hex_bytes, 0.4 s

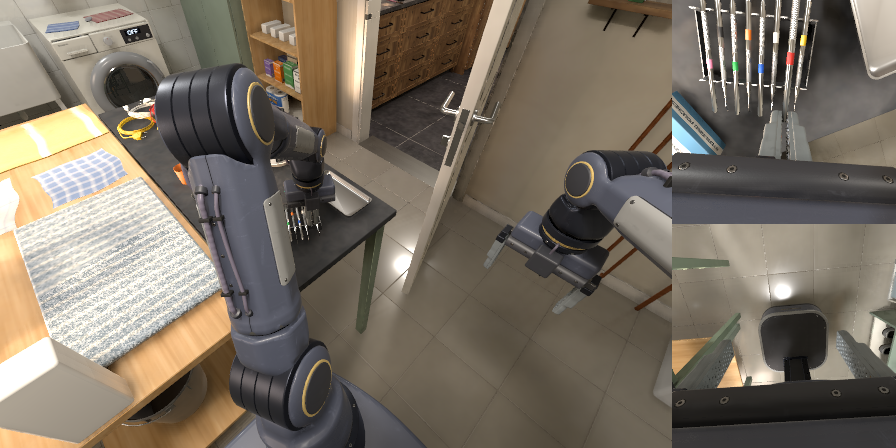R 317 457 273, 0 100 0, 69 0 -72, 110. L -60 578 527, 0 100 0, 97 0 23, 5. Camera 1514, 0 75 66, 100 0 0

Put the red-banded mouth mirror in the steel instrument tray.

8008008008008008000008298487EF7FE8067D6FF2
